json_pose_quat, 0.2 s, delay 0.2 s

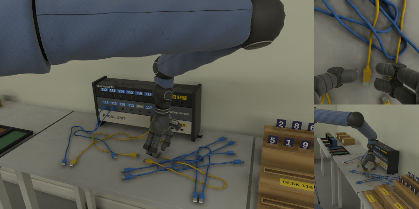R 666 -399 25, -1 8 -100, -95 31 4, 27, tips 0 -25 159, 15 24 160, -15 24 160. Base. Camera -197 -680 624, 87 29 -39, 30 -95 -4
{"arm": {"position": [0.666, -0.399, 0.025], "rotation": [0.018, -0.587, 0.808, 0.035], "gripper": 0.027, "thumb": [0.000, -0.025, 0.159], "index": [0.015, 0.024, 0.160], "middle": [-0.015, 0.024, 0.160]}, "base": [0.000, 0.000, 0.000]}

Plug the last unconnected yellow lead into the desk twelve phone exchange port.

{"arm": {"position": [0.667, -0.398, 0.000], "rotation": [0.022, -0.591, 0.806, 0.033], "middle": [-0.015, 0.025, 0.161]}}
